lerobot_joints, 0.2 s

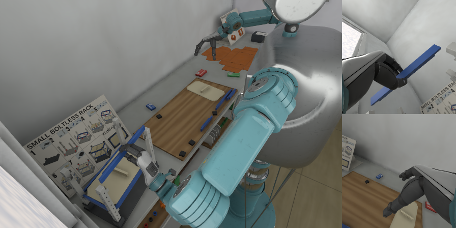R joints 57 91 -54 133 69 -50 67, 412 -301 354, 8 39 -92, 99 -15 2, 96, tips 15 -12 123, 21 106 124, 4 106 125. L joints 50 75 -109 98 -92 -97 155, 427 414 301, 100 -4 -4, -3 6 -100, 17, tips 16 -30 124, 21 -62 125, 4 -61 123. Torso joints 405. Base. Camera 54 698 835, 40 -65 -65, -88 -48 -6
{"right_j1.pos": 56.8, "right_j2.pos": 90.9, "right_j3.pos": -53.7, "right_j4.pos": 133.3, "right_j5.pos": 68.7, "right_j6.pos": -50.1, "right_j7.pos": 67.0, "right_grip.pos": 100, "right_thumb_x.pos": 15.1, "right_thumb_y.pos": -12.0, "right_thumb_z.pos": 123.1, "right_index_x.pos": 21.2, "right_index_y.pos": 105.6, "right_index_z.pos": 124.3, "right_middle_x.pos": 4.1, "right_middle_y.pos": 106.3, "right_middle_z.pos": 125.3, "left_j1.pos": 50.0, "left_j2.pos": 74.7, "left_j3.pos": -109.4, "left_j4.pos": 98.4, "left_j5.pos": -91.8, "left_j6.pos": -97.1, "left_j7.pos": 154.8, "left_grip.pos": 18, "left_thumb_x.pos": 15.8, "left_thumb_y.pos": -29.5, "left_thumb_z.pos": 124.0, "left_index_x.pos": 20.9, "left_index_y.pos": -62.0, "left_index_z.pos": 124.7, "left_middle_x.pos": 3.8, "left_middle_y.pos": -61.0, "left_middle_z.pos": 123.0, "t1.pos": 405.5, "forward.pos": 0.0, "left.pos": 0.0, "turn_left.pos": 0.0}

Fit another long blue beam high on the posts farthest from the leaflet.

{"right_j1.pos": 56.8, "right_j2.pos": 90.9, "right_j3.pos": -53.7, "right_j4.pos": 133.3, "right_j5.pos": 68.7, "right_j6.pos": -50.1, "right_j7.pos": 67.0, "right_grip.pos": 100, "right_thumb_x.pos": 15.0, "right_thumb_y.pos": -12.0, "right_thumb_z.pos": 123.1, "right_index_x.pos": 21.2, "right_index_y.pos": 105.6, "right_index_z.pos": 124.3, "right_middle_x.pos": 4.0, "right_middle_y.pos": 106.3, "right_middle_z.pos": 125.3, "left_j1.pos": 50.1, "left_j2.pos": 75.1, "left_j3.pos": -109.5, "left_j4.pos": 98.4, "left_j5.pos": -91.7, "left_j6.pos": -96.3, "left_j7.pos": 155.0, "left_grip.pos": 2, "left_thumb_x.pos": 16.3, "left_thumb_y.pos": -43.5, "left_thumb_z.pos": 119.8, "left_index_x.pos": 20.6, "left_index_y.pos": -55.1, "left_index_z.pos": 122.6, "left_middle_x.pos": 4.3, "left_middle_y.pos": -53.6, "left_middle_z.pos": 119.7, "t1.pos": 405.5, "forward.pos": 0.0, "left.pos": 0.0, "turn_left.pos": 0.0}
